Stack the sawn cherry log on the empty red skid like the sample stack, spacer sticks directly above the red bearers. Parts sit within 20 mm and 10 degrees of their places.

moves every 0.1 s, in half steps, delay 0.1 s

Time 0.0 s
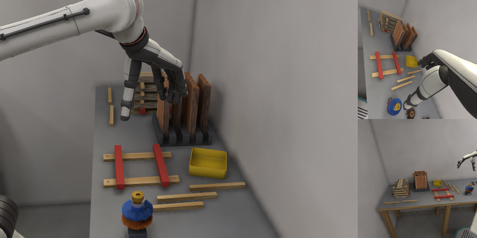C525 R483588459501600500556500583136t521485675i530648677m506649678r482650673l460647646e378569410

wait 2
Ri501500500m501500500r500485502l500497502
Ri503500500m502500500r501441491l502469509
Rm503500500r502416458l509424494
Ri503501500r503430424l511414454
Rr501468434l507445436
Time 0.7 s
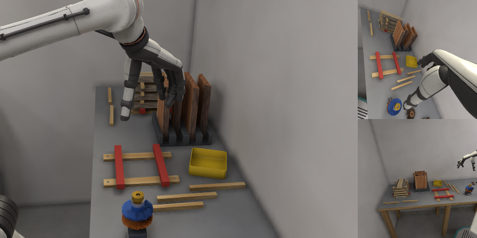C525 R483588459501600500556500583136t521485675i532648677m508649678r483589661l464609655e378569410

Rr501494465l501486451
Rr501500492l499502478
Ri500499500r501500498l501501492
R500500500502500500500t500506502i500494501m500494500l501500495
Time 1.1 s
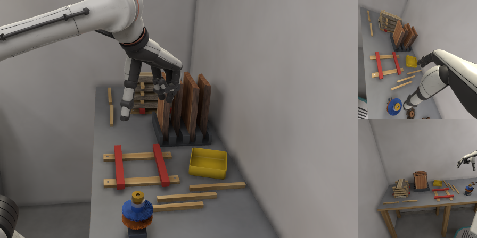C525 R483588459501600500556500583136t521484675i534648677m509649678r485557595l469555589e378569410

R500500498505500497500t500511502i500489501m500488500
R499498496511500494500t500511501i500493499m500488500
R497498495516502490500t500511500m500488500
R497500495518502488500t500509499i500494498m500488500
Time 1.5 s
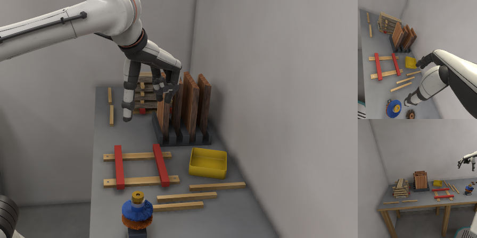C525 R483588459503600504555495583121t522495677i534635679m509638678r486557594l469555585e376569411

R497500495516502488500t500510500i500489500m500488500
R497500497514502491500t500511500i500488500m500488500
R498500498511500494500t500512500i500487500m500488500
R500500498505500497500t500511500i500488500m500488500
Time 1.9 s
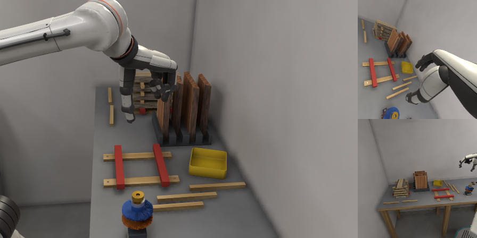C525 R483588459511598516556481581096t522507677i534625678m509624678r486557594l469555584e368571412

Rt500510500i500488500m500488500
Rt500510500i500488500m500488500
Rt500510500i500488500m500488500
Rt500509500i500488500m500488500
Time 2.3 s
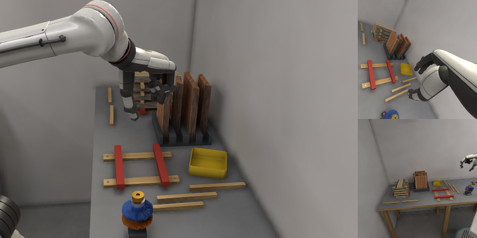C525 R483588459512597518555478580067t522520677i534609678m509608678r486557594l469555584e367572412

Rt500510500i500490500m500495500
Rt500510500i500495500m500495500
Rt500500499i500499500m500498500r500500499
Rt501510498i499493499m500491498r500501497l501501498 B499503497
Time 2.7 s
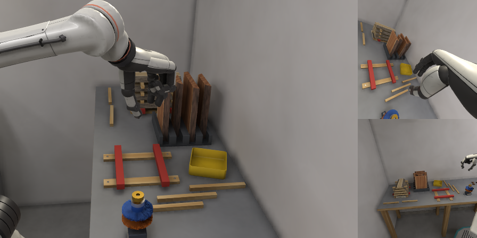C525 R483588459512598518555478580043t522532677i534596678m509598678r486557594l469555584e367572412

Rt500503500i500499500m500499500r500501500l501500500 B497512487
Rr500500501 B495524475
Rt499501500i501500500m500501500r500500501 B494529471
Rt499500500i500501500m500501500 B495523477
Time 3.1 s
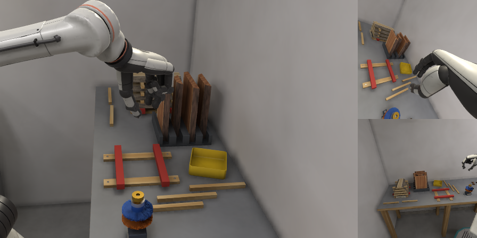C525 R481589457513598518558478578036t522537676i533594678m509594678r486557594l470555584e363572415

B498510489
R507502496500500500500 B502505490
B505509480
R500500502 B508517467
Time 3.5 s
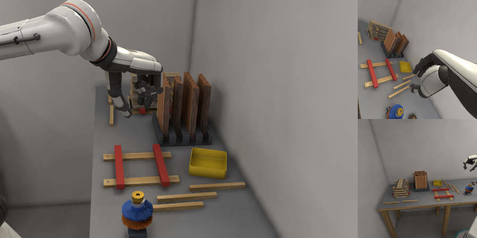C525 R477588455514597517562478575036t521538676i533595678m509595678r486557594l470555584e357572419

B510524455
B512529445
B514533436
B516536431
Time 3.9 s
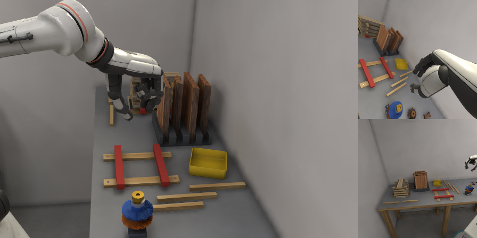C525 R478588451516597515571478567036t521537676i533595678m509595678r486557594l470555584e354572430

B517537427
B518538425
B518539423
B517538425
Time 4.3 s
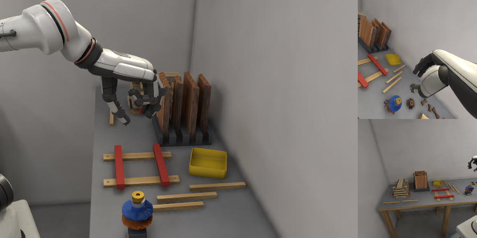C525 R478588443519597511584478550036t521537676i533595678m509595678r486557594l470555584e353572451

B517537428
B515533437
B513528444
B510523454
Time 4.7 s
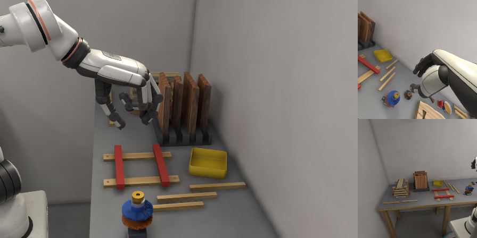C525 R477588437521597507593478530036t521537676i533595678m509595678r486557594l470555584e356572471

B507518464
B505512476
B503506488
hold
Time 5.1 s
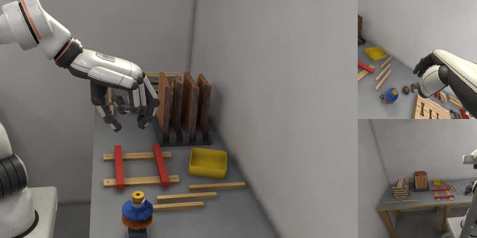C525 R475588433522597505595478520036t521537676i533595678m509595678r486557594l470555584e359572480

hold
hold
hold
R500484500
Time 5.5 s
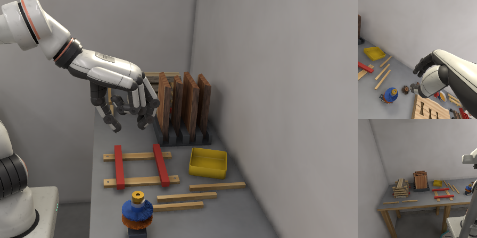C525 R475588433522597504596478519036t521537676i533595678m509595678r486557594l470555584e359572481

R504466501
R521452514501500506500
R543454527502500510500
R567480545501500514500
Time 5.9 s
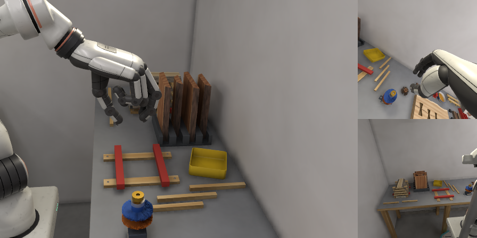C525 R477582434520598505596479519036t521537676i533595678m509595678r486557594l470555584e362571477

R583506560502500518500
R589518571501500516500
R584518576501500512500
R577516579498502509500
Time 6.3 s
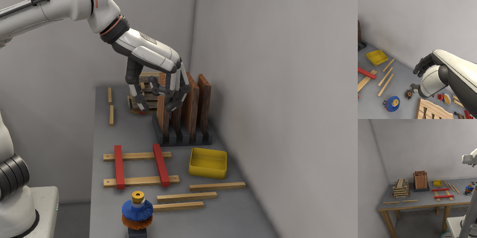C525 R493581446507600506598492518036t521537676i533595678m509595678r486557594l470555584e373568465

R572516585497502507500
R564516588498500502500
R561514591498500500500
R555512592498502500500
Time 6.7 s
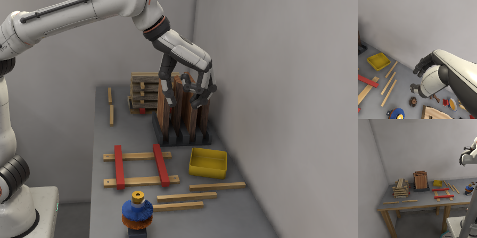C525 R509585464500600503598499517036t521537676i533595678m509595678r486557594l470555584e386567461

R550514598498502500500
R542514597498500498500
R539512602497500497500
R534512601499500494500
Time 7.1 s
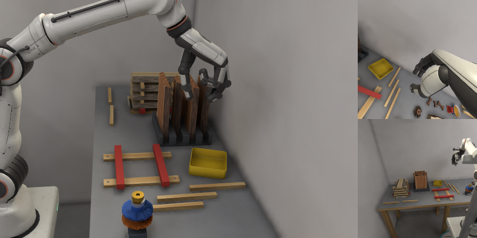C525 R519587481499600501599501516036t521537676i533595678m509595678r486557594l470555584e397569464

R529512604499500494500
R523510605499500494500
R519510604501500494500
R513510604503500493500
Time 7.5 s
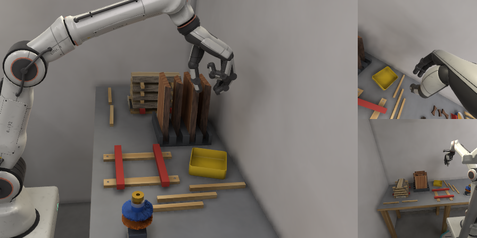C525 R526590504501600498599499516036t521537676i533595678m509595678r486557594l470555584e406571470

R505510607501498494500
R501508606500498492500
R499508609502498491500
R495508606504498491500
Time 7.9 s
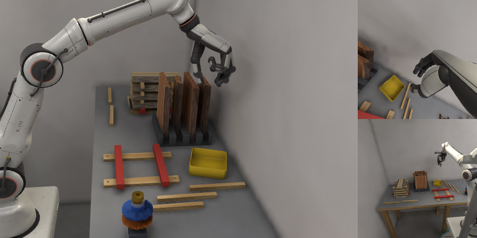C525 R530592530506600497598494516036t521537676i533595678m509595678r486557594l470555584e412574478

R490510605504498491500
R484508604504498491500
R480506603504498491500
R473506602504496491500
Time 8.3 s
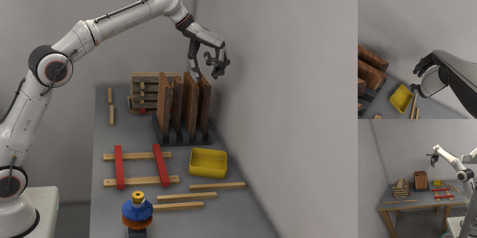C525 R529595554512599499598488517036t521537676i533595678m509595678r486557594l470555584e414578487

R468508599505496493500
R468508599507498492500
R472514596507498492500
R476532577505496493500
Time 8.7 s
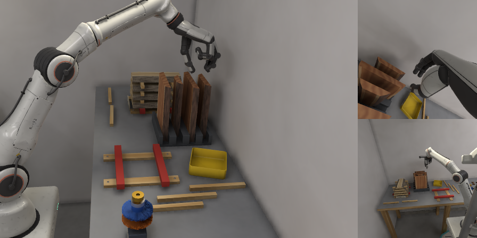C525 R523596577518598502597482518036t521537676i533595678m509595678r486557594l470555584e415582497

R483546553
R490546527503498497500
R495534507
R497516497
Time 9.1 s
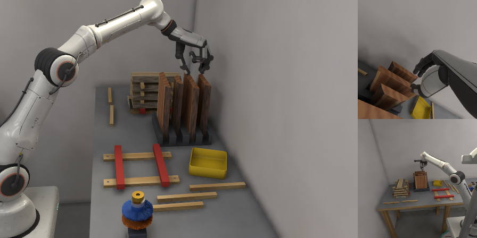C525 R520605590522598504595478520036t521537676i533595678m509595678r486557594l470555584e413583500

hold
hold
R499496496
hold
hold
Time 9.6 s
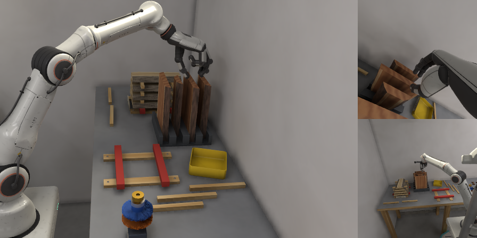C525 R520608590522597505595477520036t521537676i533595678m509595678r486557594l470555584e412582499

R497496495
hold
R499494494
hold
hold
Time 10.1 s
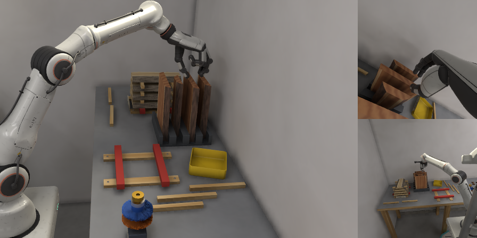C525 R520607590522597505595477520036t521537676i533595678m509595678r486557594l470555584e412581499

hold
R499510494500502500500t500503500i500497500m500497500
R500524492t500504500i500496500m500496500
R500532500i500495500m500496500
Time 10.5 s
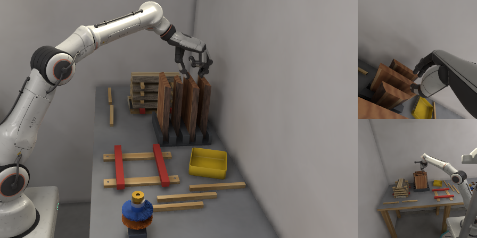C525 R520609589522597505596478519033t521539676i533594678m509593678r486557594l470555584e411581498

R498532509t500500501i501500500m501500500
R495530515t501507499i500497499m500497499r500500499l500500499
R494528520t500501500i500499500m500499500r499500500l500500501
R494524518t500506498i499497499m500497499r500500499l500500499
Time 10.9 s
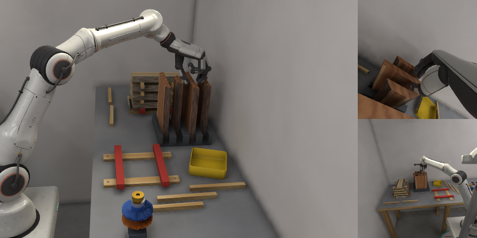C525 R520616592522597505596478519026t522543676i534590677m509590677r486557593l470555584e411581499

R493518516t501512497i499494499m500494498r500501496l500501497
R495516513t502518495i499491498m500492497r500500496l501501496
R495518513500500500500t501511498i500495499m500495499r500500496l501501496
R495522515t503507498r500500496l501501497
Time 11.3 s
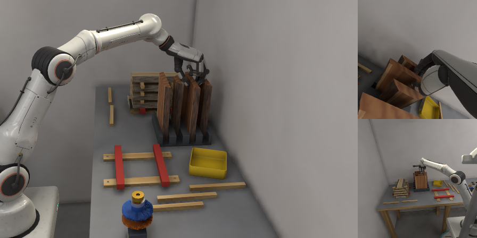C525 R519620595522597504595477519018t520549675i533588677m509588677r486557590l470556581e411582501

R495522515t503504499i500497499m500497499r500501496l501501497
Rt503501500i500498500m500498500r500501496l501501497
Rt502500500i500499500m500499500r500501496l500501497
R498500498500500500500t502499501i499500500m499500500r500501496l500501497
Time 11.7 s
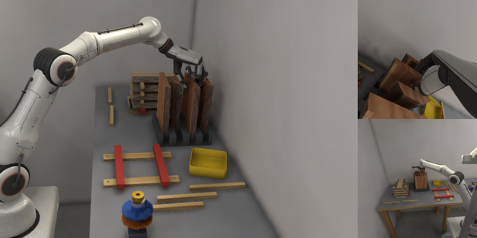C525 R518623598522597504596477519019t521547675i534588678m509588677r486558585l470558577e412583503

Rt502499501r499502498l500500499
Rt501499500i500501500m500501500r499501501l500499502
Ri501500500m501500500r500500504l501499503
Rt500503499i500498500m500498500r500499505l501499504
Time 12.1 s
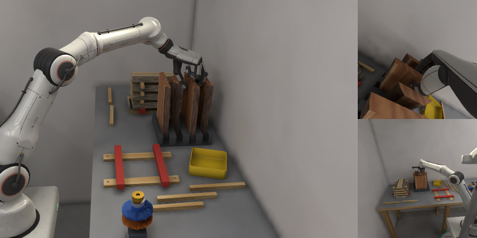C525 R518623598522597504596478519022t522545676i533588678m509588677r486559584l469558576e412584503

Rt501515496i499492498m500493498r500499503l501499502
Rt502528491i498486496m499487495r500500499l500500499
Rt503536486i497483494m499484493r500501496l500501497
R499492496l501501497
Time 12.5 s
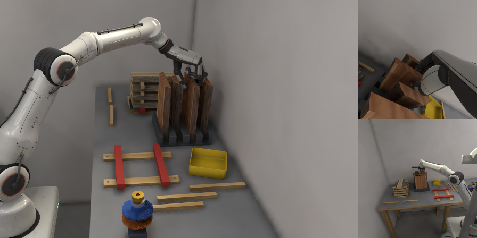C525 R518624598522597504596478519017t522548676i533586677m509586677r486558586l469557578e412583503

R500478498t504535486i497482494m499483493r500501496l501501497
R499458496r500501496l500501497
R500428490m499483492l500501497
R501416477t504536485r499501498l500501498
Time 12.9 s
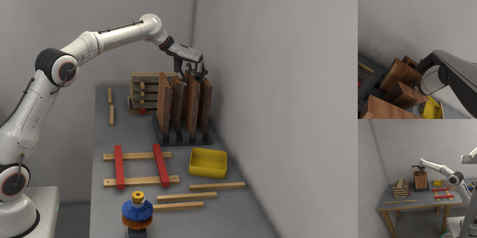C525 R518619598522598504596478519016t522548676i533585678m508585677r486560581l469558574e412584503

R510438443
R517468408
R521480389
R518484386
